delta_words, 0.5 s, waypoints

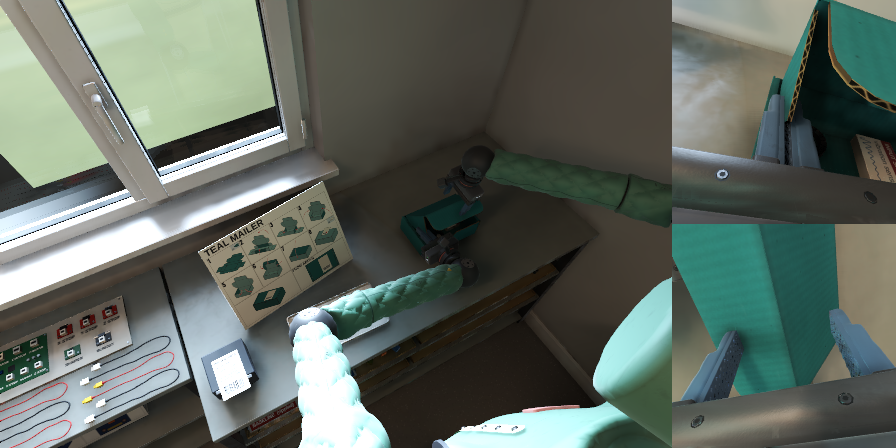R 340 998 815, -8 99 15, -46 -17 87, 75. L 239 1088 769, -48 15 87, 87 -4 49, 2. Base. Camera 1180, -3 80 59, 100 4 0

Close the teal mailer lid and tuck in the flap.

R left 6 down 40 away 14 tipnear 11 tipright 6 open 1 L left 1 up 1 tipaway 0 close 2 B500500500
